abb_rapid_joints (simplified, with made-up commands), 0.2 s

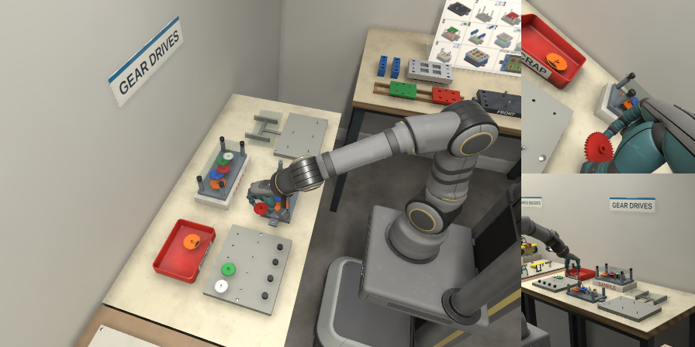R joints 30 2 53 113 -37 40 60, 477 114 84, 0 0 -100, 97 -25 0, 19, tips 13 17 104, 13 60 105, 6 37 53. Torso joints 386. Base. Camera 317 586 791, 21 -62 -75, -95 -31 -1
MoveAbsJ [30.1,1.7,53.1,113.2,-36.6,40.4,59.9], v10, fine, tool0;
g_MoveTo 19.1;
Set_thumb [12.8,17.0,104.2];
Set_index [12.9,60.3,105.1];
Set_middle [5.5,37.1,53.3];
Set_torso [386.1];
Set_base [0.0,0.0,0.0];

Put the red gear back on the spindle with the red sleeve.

MoveAbsJ [33.2,-10.3,41.2,122.2,-14.6,32.1,34.1], v300, fine, tool0;
g_MoveTo 4.2;
Set_thumb [13.8,33.1,100.3];
Set_index [14.8,44.0,101.0];
Set_middle [5.5,37.1,53.2];
